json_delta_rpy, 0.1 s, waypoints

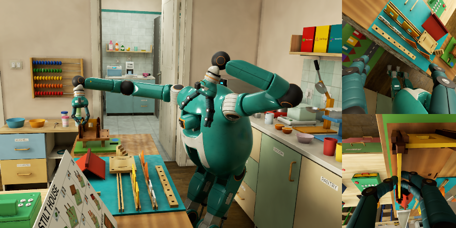R 607 -392 151, 7 34 -94, -94 32 5, 2, tips 0 -10 146, 12 10 147, -12 9 147. L 366 318 316, 30 -23 -92, 16 -94 29, 126, tips 0 75 145, 12 -73 147, -12 -73 147. Base. Camera 1113 1270 578, -54 -81 -21, -84 55 3

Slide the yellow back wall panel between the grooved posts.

{"right": {"position": {"x": 0.3, "y": 1.0, "z": 1.0}, "grip": 0.06, "thumb": {"thumb_x": 0.0, "thumb_y": -3.5, "thumb_z": 0.0}, "index": {"index_x": 0.0, "index_y": 3.4, "index_z": 0.0}, "middle": {"middle_x": 0.0, "middle_y": 3.4, "middle_z": -0.1}}, "left": {"position": {"x": 0.4, "y": -0.5, "z": 0.8}, "thumb": {"thumb_x": 0.0, "thumb_y": -0.1, "thumb_z": 0.1}, "index": {"index_x": 0.0, "index_y": -1.0, "index_z": 0.0}, "middle": {"middle_x": 0.0, "middle_y": -1.0, "middle_z": 0.0}}, "base": {"forward": -0.2, "left": -0.4, "turn_left": 0.0}}
